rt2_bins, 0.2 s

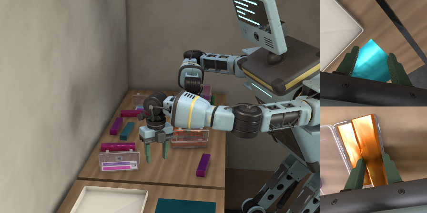R 400 -230 71, 8 -2 -100, -21 -98 1, 35. L 657 166 158, -1 1 -100, -99 -17 1, 55. Base. Camera 1060 1621 950, -26 -89 -37, -96 28 0

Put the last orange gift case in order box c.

0 126 129 124 129 131 128 180 128 128 128 128 128 128 128 128 128 128
